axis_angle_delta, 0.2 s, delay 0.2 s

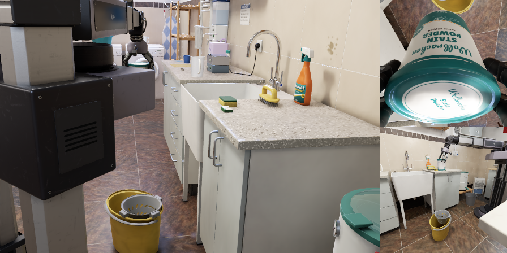R 795 512 1028, 31 21 -93, -56 83 0, 88, tips 18 -53 147, 18 51 147, -18 53 147, -18 -56 147. Camera -434 -616 1251, 79 53 -29, 56 -83 3

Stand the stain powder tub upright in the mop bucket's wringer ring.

position: 0.0 -0.1 -1.3; gripper: 7.3; thumb: 0.0 1.6 0.0; index: 0.1 -2.5 -0.2; middle: 0.1 -2.2 0.0; ring: 0.1 2.2 0.2
